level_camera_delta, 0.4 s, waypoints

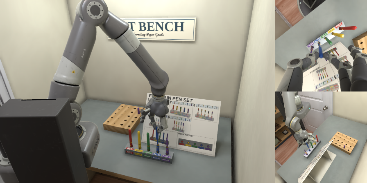R 57 676 905, -5 100 6, -54 -8 84, 9, tips 0 -18 175, 30 95 176, 0 15 178, -30 95 176. Base. Camera 875, -3 45 89, 100 6 0

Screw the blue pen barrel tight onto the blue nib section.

R501534499500500500491t500509496i500500500m500486494r500500500 B500500500
